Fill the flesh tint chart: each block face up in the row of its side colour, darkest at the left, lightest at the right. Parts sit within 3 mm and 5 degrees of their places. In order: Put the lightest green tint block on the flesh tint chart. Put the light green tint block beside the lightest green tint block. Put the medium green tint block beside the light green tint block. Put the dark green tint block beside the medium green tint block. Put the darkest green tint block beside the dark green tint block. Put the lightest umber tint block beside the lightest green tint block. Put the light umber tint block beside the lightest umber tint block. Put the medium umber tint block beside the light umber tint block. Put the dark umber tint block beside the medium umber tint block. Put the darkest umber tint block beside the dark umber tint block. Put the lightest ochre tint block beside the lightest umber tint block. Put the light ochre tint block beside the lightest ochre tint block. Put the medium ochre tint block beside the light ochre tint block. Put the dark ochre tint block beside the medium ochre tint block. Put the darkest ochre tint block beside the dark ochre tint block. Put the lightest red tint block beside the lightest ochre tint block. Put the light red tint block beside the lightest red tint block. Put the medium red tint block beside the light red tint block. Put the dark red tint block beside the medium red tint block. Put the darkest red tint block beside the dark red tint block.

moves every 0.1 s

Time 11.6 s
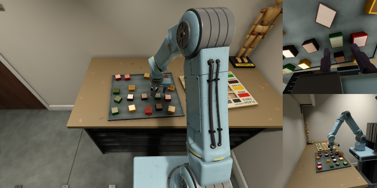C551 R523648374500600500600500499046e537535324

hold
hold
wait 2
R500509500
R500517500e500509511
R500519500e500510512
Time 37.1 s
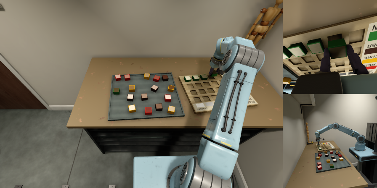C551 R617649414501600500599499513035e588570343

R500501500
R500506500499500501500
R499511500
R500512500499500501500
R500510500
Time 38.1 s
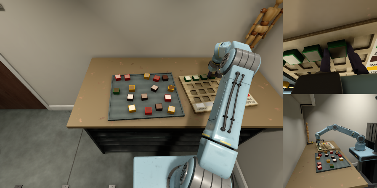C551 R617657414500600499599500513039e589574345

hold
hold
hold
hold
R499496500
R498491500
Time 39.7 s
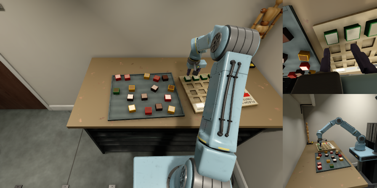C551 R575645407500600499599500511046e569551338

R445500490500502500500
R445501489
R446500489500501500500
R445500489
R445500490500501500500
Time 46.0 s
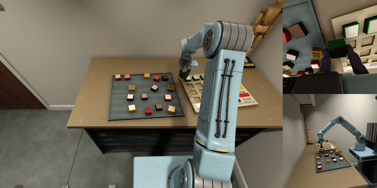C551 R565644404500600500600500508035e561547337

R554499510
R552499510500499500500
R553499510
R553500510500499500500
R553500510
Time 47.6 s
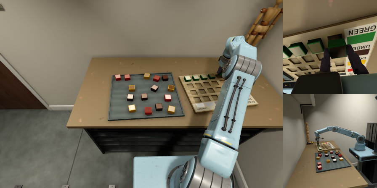C551 R631649416500600500599500514035e595581345

R500501500
R500505500
R499510500499500501500
R499512500
R500510500
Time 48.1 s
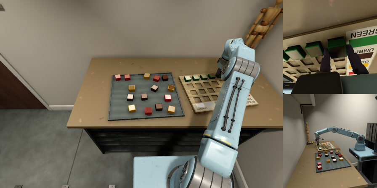C551 R631653416499600499599501514035e595584346

R500507500
R500507500
R500507500
R500505500500500500511
R500503500
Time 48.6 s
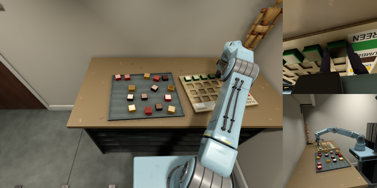C551 R631656416499600499599501513035e595585346

hold
hold
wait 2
R499496500
R498491500
R498482500
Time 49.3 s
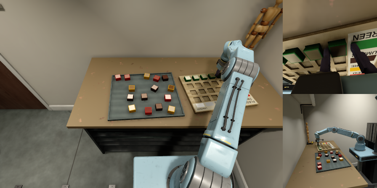C551 R631656416499600499599501513046e595584346

R496477499
R483478495
R468482490500501500500
R456488487500502500500e482456487
R450494485500502500500
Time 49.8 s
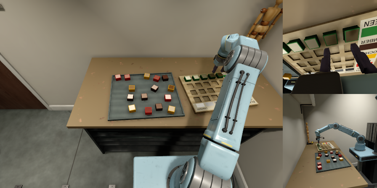C551 R618645413499600499599501512046e589567342

R448498485500502500500
R446499484500502500500
R447500484499502500500
R448500485499502500500
R448500485500502500500
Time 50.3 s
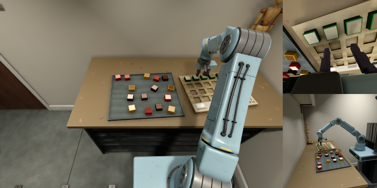C551 R592644405500600499600500508046e574551337

R447500484500502500500
R447500484500502500500
R448500485500502500500
R448500484500502501500
R449500485500502501500
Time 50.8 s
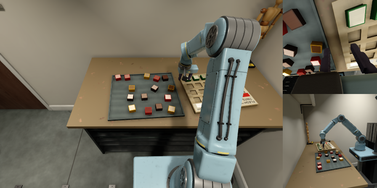C551 R563644397500600499600500504046e559542332

R447500484500502500500
R447500484500502500500
R448500484500502500500
R449500485500502500500
R448500485500502500500
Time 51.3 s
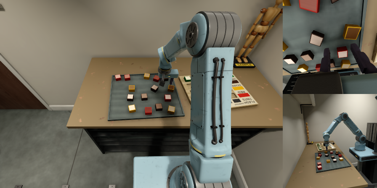C551 R531645388500600500600500500046e543538329

R447500484500502500500
R447500484500502500500
R448500485500502500500
R448501485500502500500
R448502484500502500500
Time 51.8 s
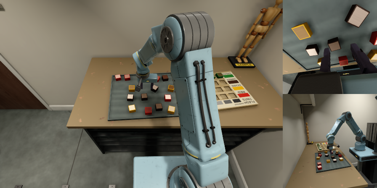C551 R502645379500600500600500496046e526538325

R452503485500502500500
R459505488500502501500
R469507491500502501500
R479508494
R489505497
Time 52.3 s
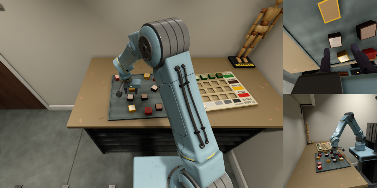C551 R483648373500600500600500492046e515541323

R497502499
hold
hold
R501510500
R502519500500501500500
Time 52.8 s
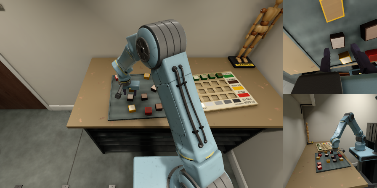C551 R482650373500600500600500492046e514542324

R501521500
R500516500
R500512500
R501508500
hold
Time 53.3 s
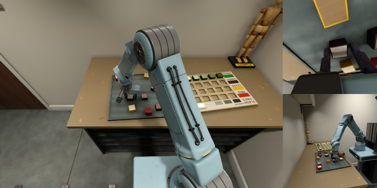C551 R482658373500600500600500491046e512546327

hold
R500500501500500500460
R500500500500500500460
R500500500500500500460
R499500500500500500464
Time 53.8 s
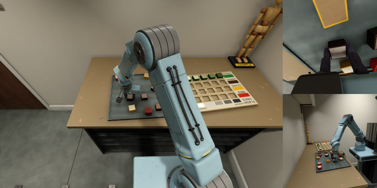C551 R482658373500600500600500491035e512546327

hold
R500500500
hold
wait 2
R500489500
R502479500
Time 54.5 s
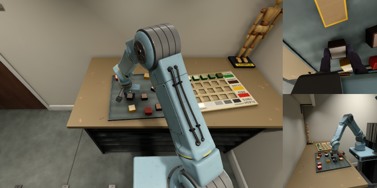C551 R482655373500600500600500491035e512545326

R513474503500499500500e517485493
R527475507500498500500e525485495
R540482510500498500500
R547489511500497499500
R550495512500497499500
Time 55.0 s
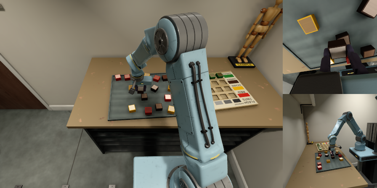C551 R501645377501600500600499495035e525538324

R551497512500497500500
R550498512500497500500
R551499512500497500500
R550499512500497500500
R552499512500497499500
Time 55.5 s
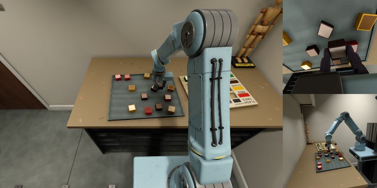C551 R526644383500600500600500501035e541536326

R551499512500497499500
R550499512500497500500
R551499512500497500500
R552499512500497499500
R551500513500496499500
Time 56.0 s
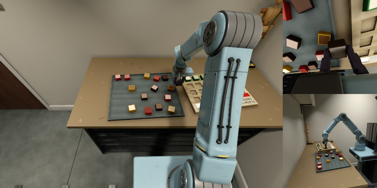C551 R554644389501600500600499507035e556538328

R548502512500497500500
R545506511500497500500
R538509509500497500500
R526512506
R515512504500499500500
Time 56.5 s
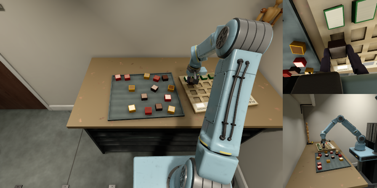C551 R576648395500600500599500512035e568544332

R506507501
R502502501
hold
hold
R499507500501500499500
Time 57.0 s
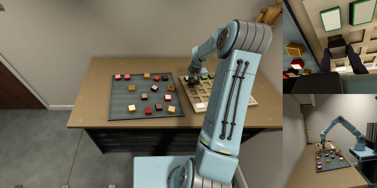C551 R578650395501600500599499513035e569546333

R499512500502500499500
R500513500
R501510499
R500508500
R500507500
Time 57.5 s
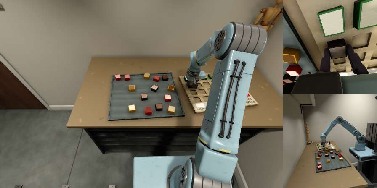C551 R577656395501600501599498513035e569548335

R500506500
R501506500500500500511
hold
R501502500
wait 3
R499498500
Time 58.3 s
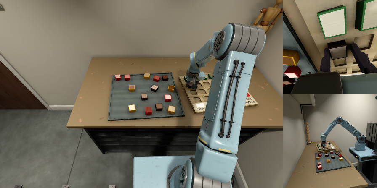C551 R577657395501600501599499513046e569549336

R498493500
R498485500
R498480500
R488479500500503500500
R476481499500508500500
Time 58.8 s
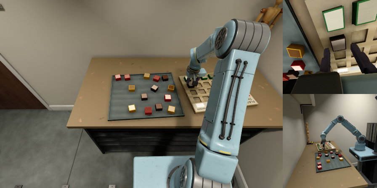C551 R576650395502600502599498512046e567545333

R464486499500512500500
R456491499499515501500
R453496499499517501500
R453499498500517500500
R453500498500517500500
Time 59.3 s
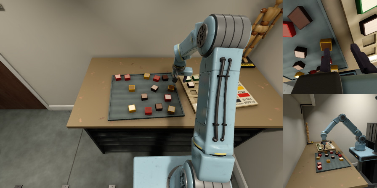C551 R552645394501600501599499483046e551541331

R452500499500517501500
R454501499500517501500
R455502499500517501500e474503501
R460504499500517501500e477505502
R468506499499516501500e479505502
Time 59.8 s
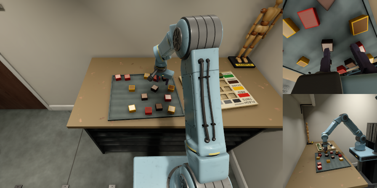C551 R530645394500600501589500455046e536542332

R476507499499512500500e483506502
R485506500500508500500
R493504500
hold
hold
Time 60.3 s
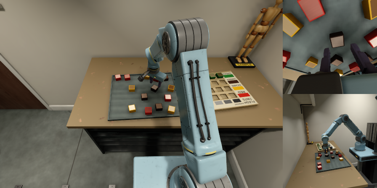C551 R520648394500600500581500441046e530544332

hold
R500509500
R500518500
R500520500
R500516500
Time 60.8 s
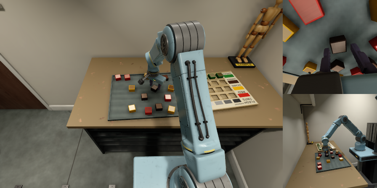C551 R520655394500600500581500441046e530547335

R500511500
R500508500
hold
hold
R500500500500500500460
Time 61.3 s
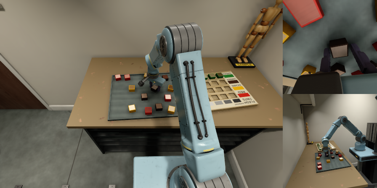C551 R520658394500600500581500441046e530549337

R500500500500500500460
R500500500500500500460
R500500500500500500464
hold
hold
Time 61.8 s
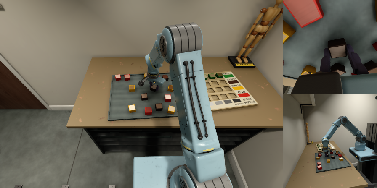C551 R520658394500600500581500441035e530549337

R500490500
R502479500
R512474500500497500500
R525476501500493500500
R537482502500489500500
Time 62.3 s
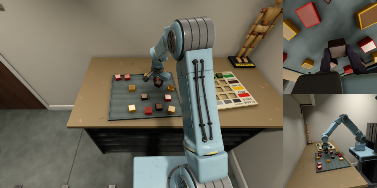C551 R525648394500600500584500445035e534543332

R546488503500487500500
R551494503500486500500
R551497502500486499500
R550498503500485499500
R549498503500486500500
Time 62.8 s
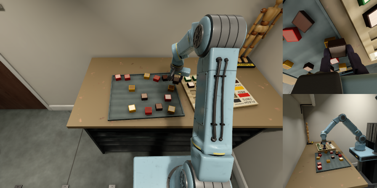C551 R555644395500600500596500472035e551541332

R551499503500486500500
R550499503500486500500
R551501503500485499500
R549502502500485499500
R543506502500486499500
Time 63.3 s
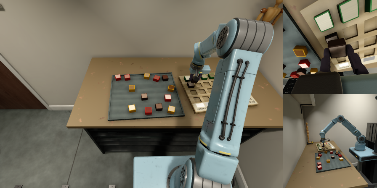C551 R580644396501600500600499497035e568544332

R535509502500487500500
R524511502500490500500
R515511501500493500500
R506507501
hold
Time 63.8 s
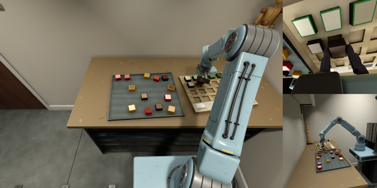C551 R591649397501600500599499513035e576549334

hold
hold
hold
R500506499
R500511499
R500512500
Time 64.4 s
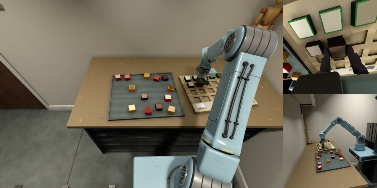C551 R591652397501600500599499513035e577550334

R499509500500499500500
R499508499
R500508500
R501506500
R500505500500500500511
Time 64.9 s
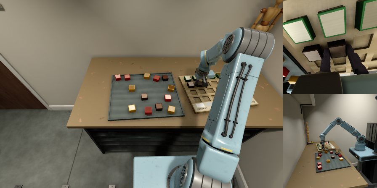C551 R591656397501600500599499514035e577552336

hold
hold
hold
hold
hold
R499496500
